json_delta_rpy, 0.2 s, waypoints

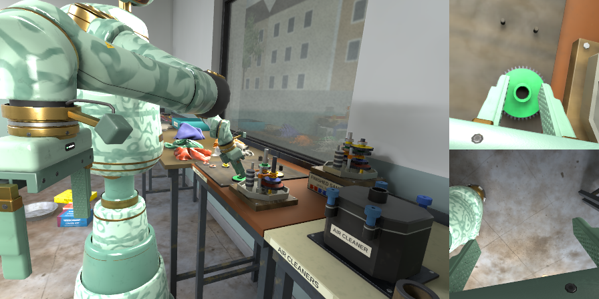R 141 -580 165, 0 0 -100, 0 -100 0, 110. L 447 107 32, 46 19 -87, 38 -92 0, 35. Base. Camera 322 -858 338, 5 98 -21, 100 -4 6

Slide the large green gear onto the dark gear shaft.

{"right": {"position": {"x": -0.1, "y": 0.0, "z": 0.0}}, "left": {"position": {"x": 0.3, "y": -0.1, "z": -3.4}}, "base": {"forward": 0.1, "left": -0.1, "turn_left": 0.0}}
